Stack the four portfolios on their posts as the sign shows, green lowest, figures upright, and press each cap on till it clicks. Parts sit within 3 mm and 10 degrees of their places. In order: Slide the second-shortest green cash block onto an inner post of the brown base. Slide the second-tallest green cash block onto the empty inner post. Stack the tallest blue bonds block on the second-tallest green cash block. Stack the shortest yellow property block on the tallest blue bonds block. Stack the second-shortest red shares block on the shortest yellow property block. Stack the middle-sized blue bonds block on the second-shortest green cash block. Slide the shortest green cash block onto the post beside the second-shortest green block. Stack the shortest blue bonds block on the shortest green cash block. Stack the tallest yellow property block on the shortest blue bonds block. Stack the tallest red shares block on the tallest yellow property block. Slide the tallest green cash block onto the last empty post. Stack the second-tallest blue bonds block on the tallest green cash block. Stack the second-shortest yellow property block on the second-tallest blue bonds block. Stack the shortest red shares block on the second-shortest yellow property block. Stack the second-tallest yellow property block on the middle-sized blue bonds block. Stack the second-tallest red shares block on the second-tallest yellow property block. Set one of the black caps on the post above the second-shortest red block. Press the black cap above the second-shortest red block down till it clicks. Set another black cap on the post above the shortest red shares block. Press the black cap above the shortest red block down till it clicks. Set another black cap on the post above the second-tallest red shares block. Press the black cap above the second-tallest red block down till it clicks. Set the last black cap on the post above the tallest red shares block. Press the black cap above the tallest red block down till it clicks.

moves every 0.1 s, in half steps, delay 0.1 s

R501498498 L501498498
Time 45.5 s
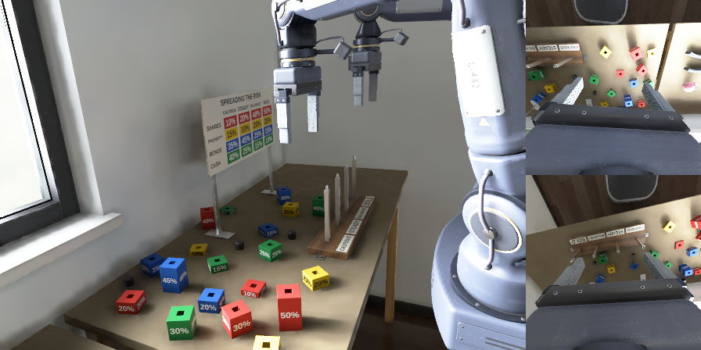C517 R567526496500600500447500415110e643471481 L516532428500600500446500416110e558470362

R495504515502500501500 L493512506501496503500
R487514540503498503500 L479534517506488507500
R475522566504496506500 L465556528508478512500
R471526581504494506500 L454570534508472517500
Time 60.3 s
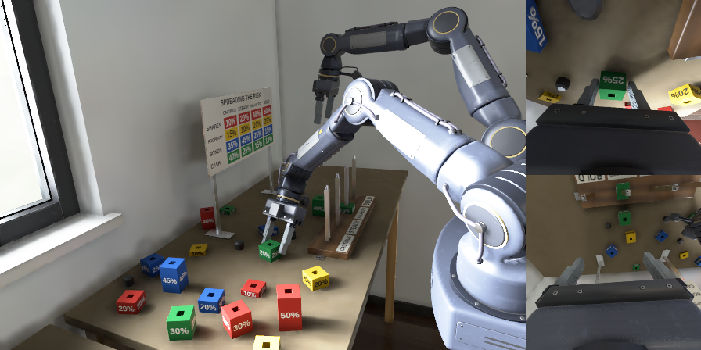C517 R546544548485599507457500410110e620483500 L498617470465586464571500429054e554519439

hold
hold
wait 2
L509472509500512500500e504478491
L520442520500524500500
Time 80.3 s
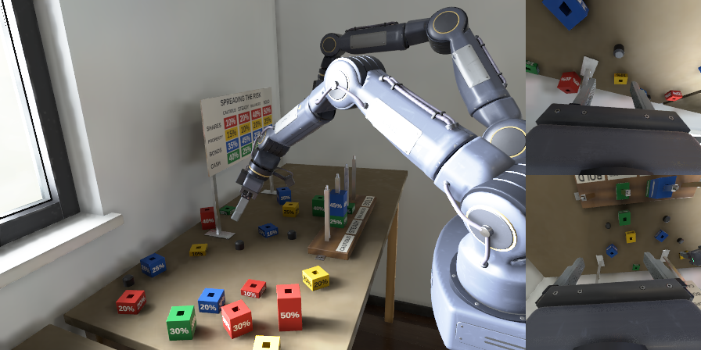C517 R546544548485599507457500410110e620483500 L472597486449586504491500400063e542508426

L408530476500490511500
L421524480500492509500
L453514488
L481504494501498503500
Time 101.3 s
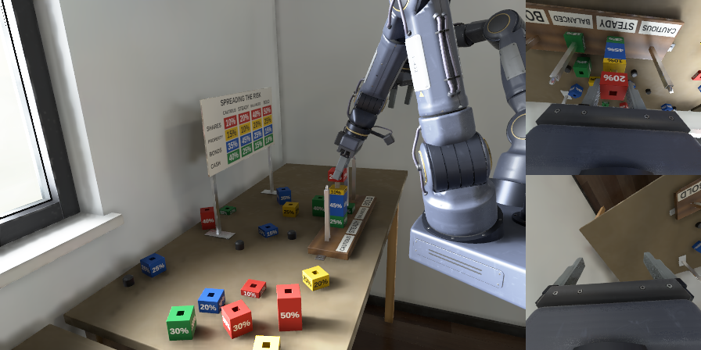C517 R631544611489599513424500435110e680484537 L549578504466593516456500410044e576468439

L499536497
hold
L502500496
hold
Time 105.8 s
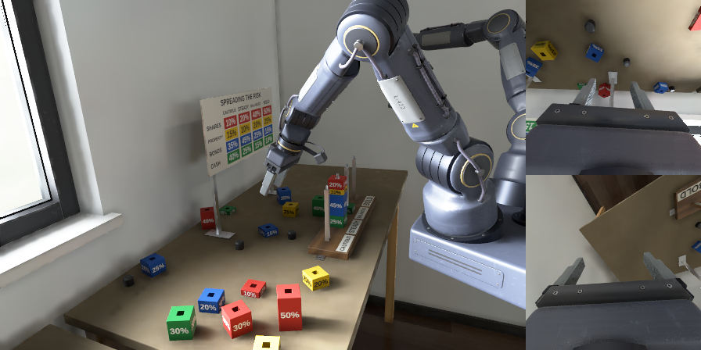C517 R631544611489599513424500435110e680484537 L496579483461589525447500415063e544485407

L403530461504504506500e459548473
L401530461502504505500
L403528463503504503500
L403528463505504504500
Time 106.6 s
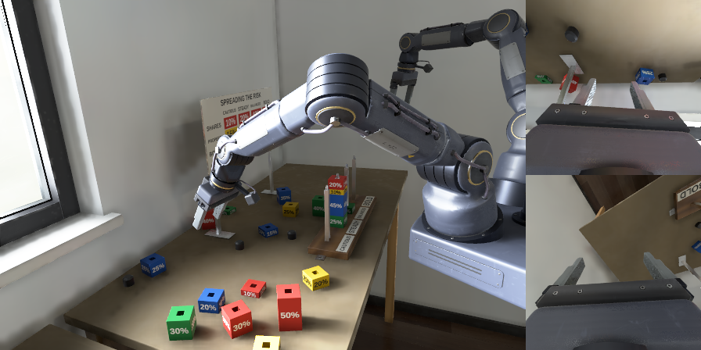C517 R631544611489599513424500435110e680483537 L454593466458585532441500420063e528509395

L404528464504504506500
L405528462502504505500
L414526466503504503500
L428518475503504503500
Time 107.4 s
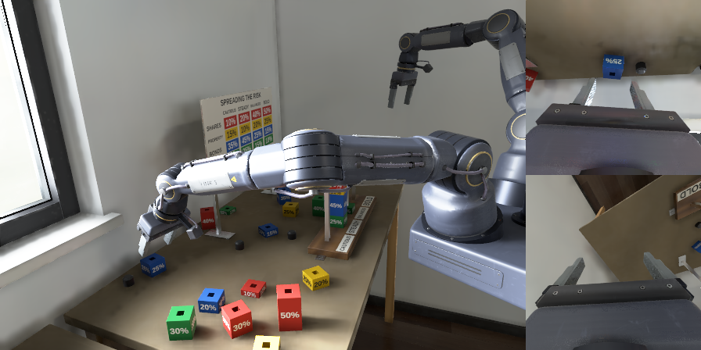C517 R630544611489599513424500435110e680484537 L425602455456582537436501423063e517536395

hold
hold
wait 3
L504496502
hold
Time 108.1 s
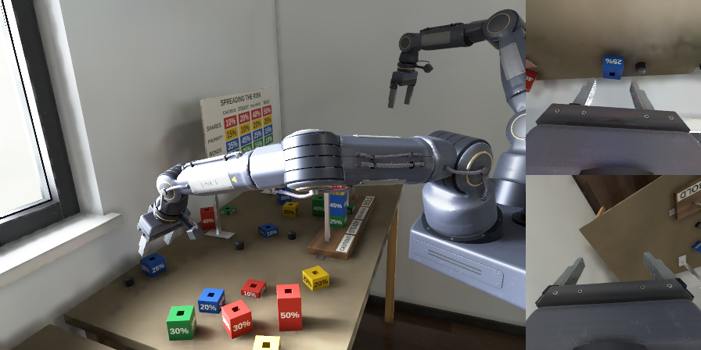C517 R630544611489599513424500435110e680484537 L425602455456582537437500423063e517536395

hold
hold
L495516507
L489536515
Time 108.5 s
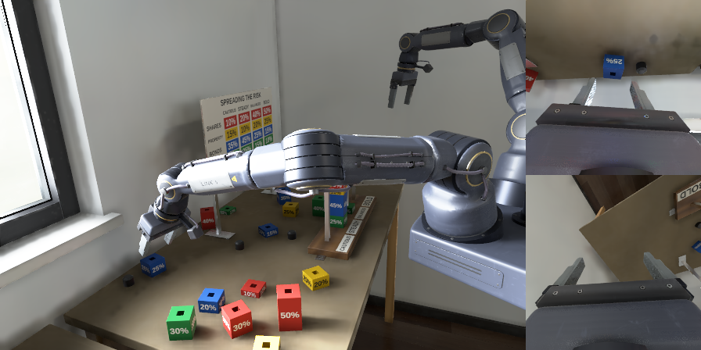C517 R631544611489599513424500435110e680484537 L424603456456582537437500423063e517537396

L486550518e484544526
L486552518499500502491e484552526
L487548514e486544527
L489536510
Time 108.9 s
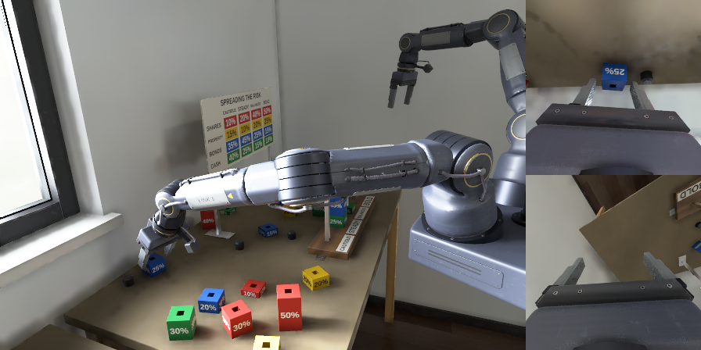C517 R630544611489599513424500435110e680484537 L421613459456582536436500423063e514545400

L495520507
hold
hold
L503496497500500500479
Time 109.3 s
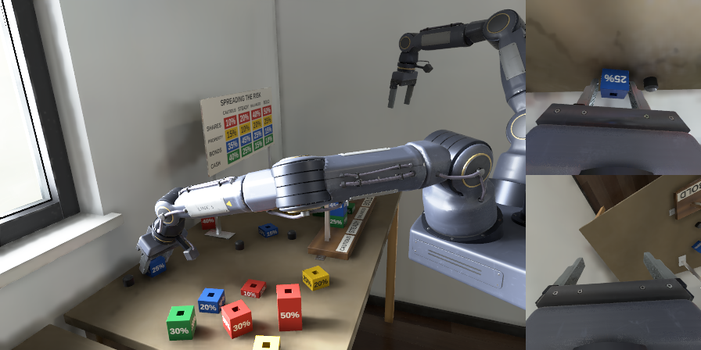C517 R630544611489599513424500435110e680484537 L420617460456582536436500423054e513549403

hold
hold
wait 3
L522478501
L546458505500498500500
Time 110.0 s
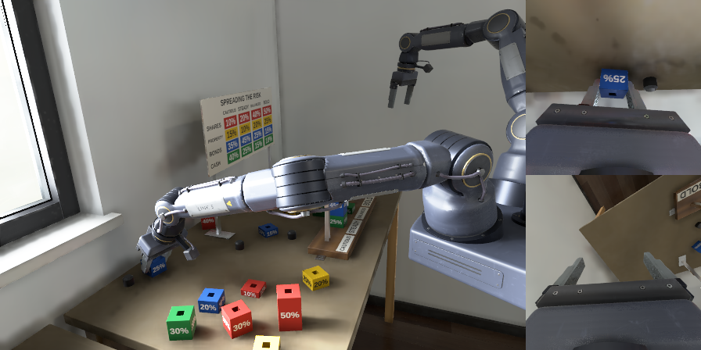C517 R631544611489599513424500435110e680484537 L420617460456582536436500423044e513548403

L572450515500496500500
L589454531e524414476
L594458540500496500500e524414491
L595460542500496500500
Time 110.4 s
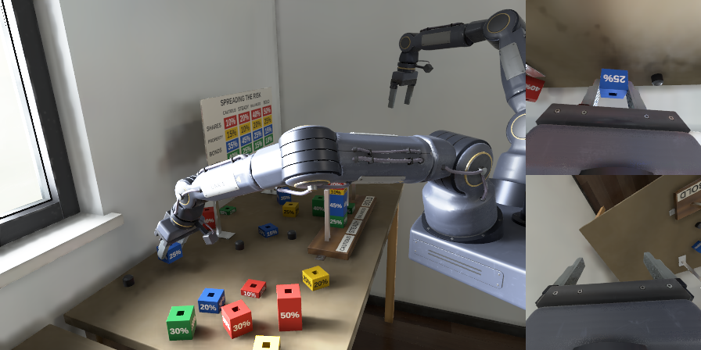C517 R631544611489599513424500435110e680484537 L433608464455582535438500421044e517533396

L599462544501496498500
L598464546501496498500
L596466545501496498500e526426531
L595466547500496500500e526436531
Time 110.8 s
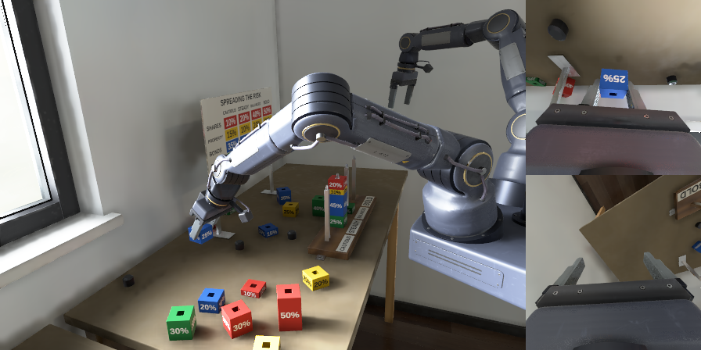C517 R631544611489599513424500435110e680484537 L453601473454582534441500419044e523513400

L595466547500496500500e526444531
L593466546501496498500e524450530
L592466543501496498500e523458528
L596466545500494500500e521464527
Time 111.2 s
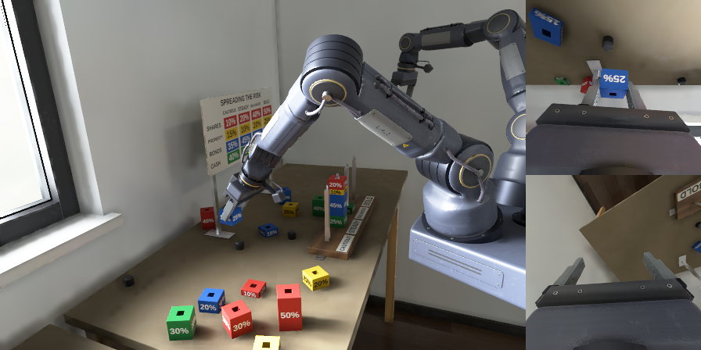C517 R631544611489599513424500435110e680483537 L475593485453582532443500418044e530498408

L596468545
L595466547500496500500
L594466544501496498500
L595466547501496498500
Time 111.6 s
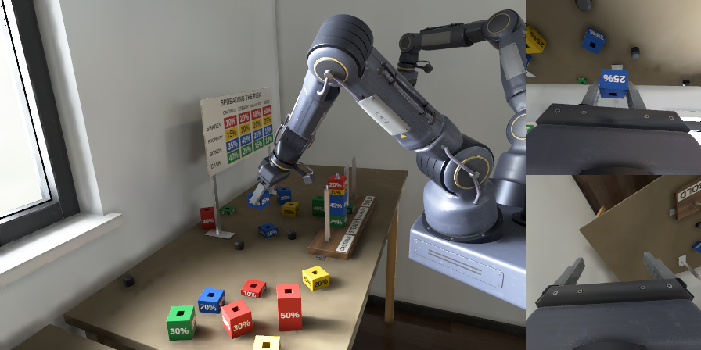C517 R631544611489599513424500435110e680484537 L493587493452582531446499416044e533493413

L594468544500496500500e501490538
L594468544500496500500e497496540
L594468544500496500500
L592468545501496498500
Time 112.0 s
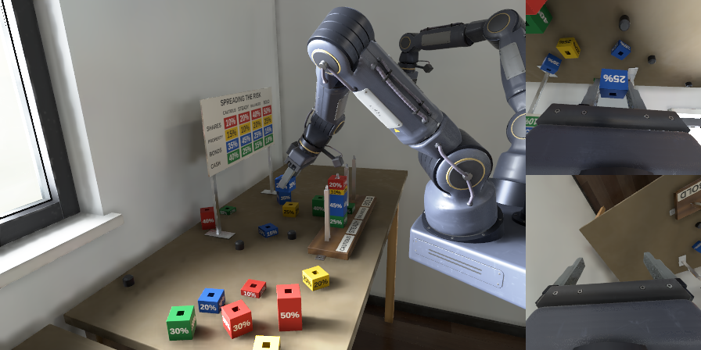C517 R631544611489599513424500435110e680484537 L515579505451582529449500414044e534490423

L595466547501496498500
L594468544500496500500e498506569
L594468544500496500500e500508574
L594470544500496500500e506508581
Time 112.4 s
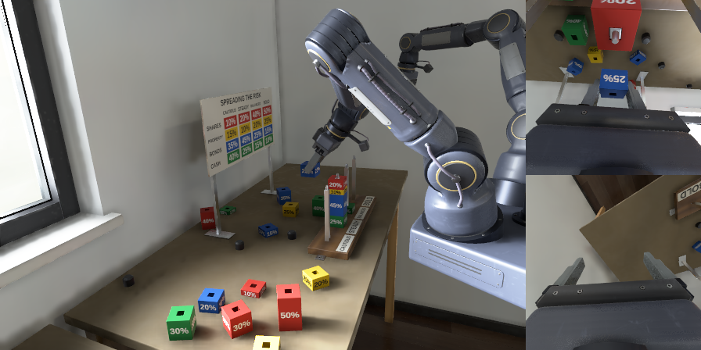C517 R631544611489599513424500435110e680484537 L535573515450582528452500412044e534490438

L596472545500496500500e514510587
L594478544500496500500e520512592
L581494538500496500500e521516586
L563508530500496500500
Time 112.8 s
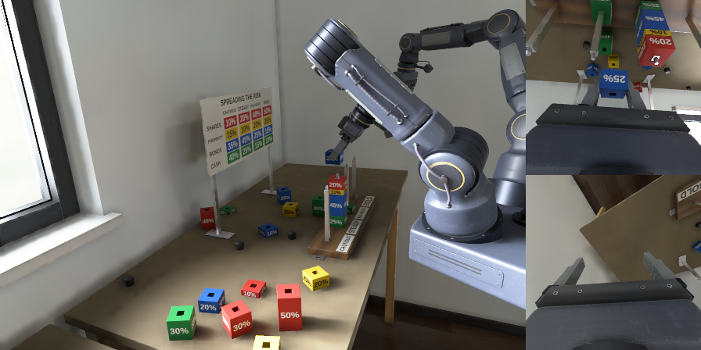C517 R631544611489599513424500435110e680484537 L553568524449582526454500411044e537491452

L537512516
L514506504
hold
L499500497
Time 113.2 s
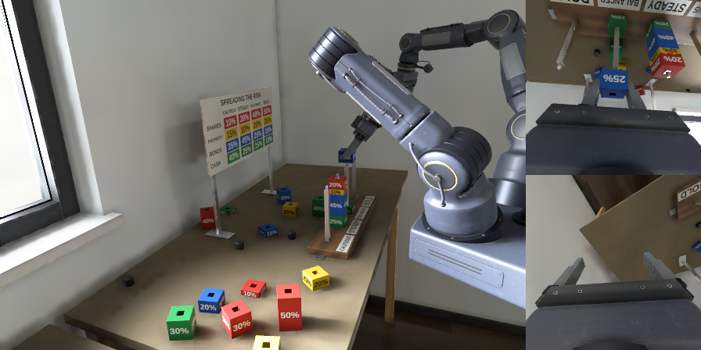C517 R631544611489599513424500435110e680484537 L561570529449582525456500410044e540494462

hold
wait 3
L499500497
L498500495
L498500495
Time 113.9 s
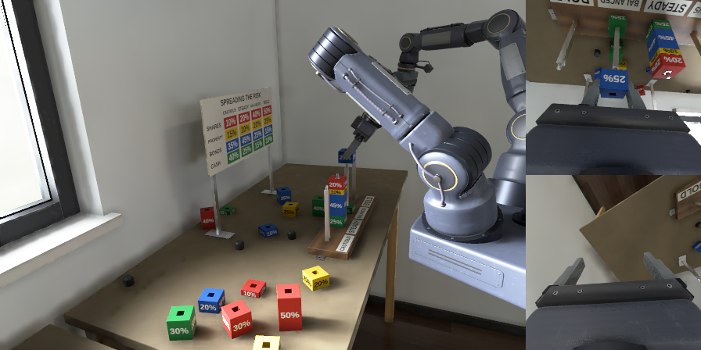C517 R631544611489599513424500435110e680484537 L561570529449582525456500410044e540494462

hold
hold
L499500497
L500504496501500498500
L500510496
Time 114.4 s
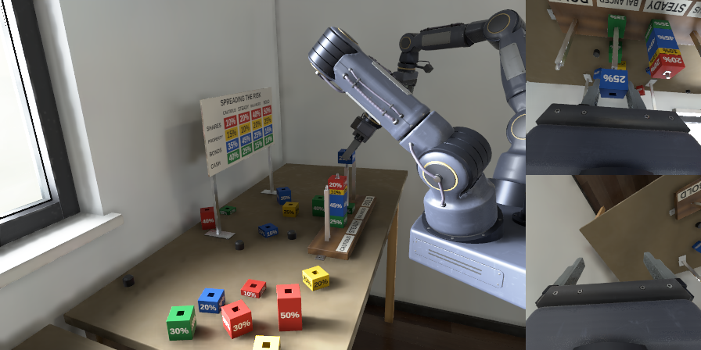C517 R631544611489599513424500435110e680484537 L561570528449582525456500410044e539494462

L500510496
L501510498
L501510498
L501510498
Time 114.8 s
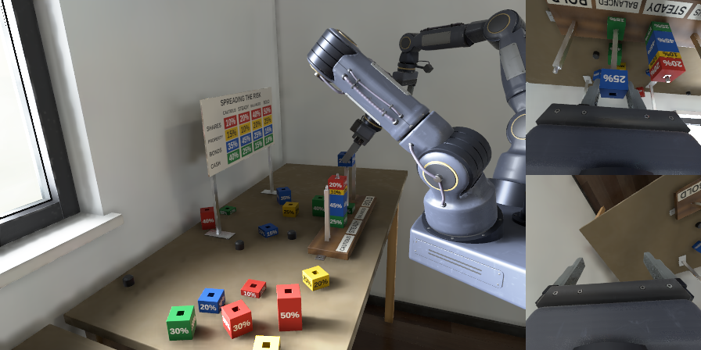C517 R631544611489599513424500435110e680484537 L561573528449583525456500410044e539494462

L501510498
L501510498
L499510497
L499508497
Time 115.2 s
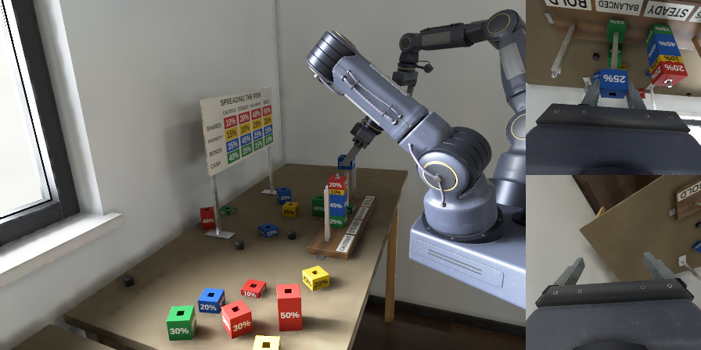C517 R631544611489599513424500435110e680484537 L561575528449583525456500410044e539495463

hold
hold
hold
L502524496
